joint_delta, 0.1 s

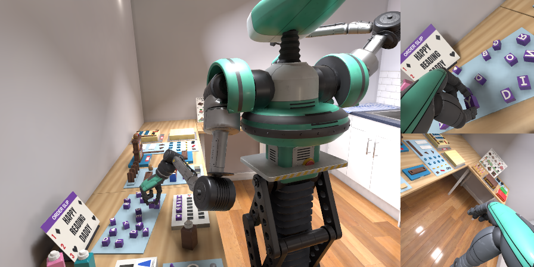R joints -3 125 28 121 105 -63 47, 413 -241 526, 0 0 -100, 100 0 0, 96, tips 15 -12 123, 21 106 124, 4 106 125, -13 107 122, -28 104 102. L joints -26 13 15 119 -16 -82 70, 278 442 74, 0 1 -100, -25 -97 -1, 9, tips 15 -29 124, 15 -64 125, 7 -44 64, -9 -41 57, -21 -40 52. Torso joints 454. Base. Camera -696 509 606, 93 -28 -25, -30 -95 -5

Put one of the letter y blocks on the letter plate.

R500500500500500501500500 L433497422567456465583491t501489497i502511497m500500499r499499499l500500500 B500500500
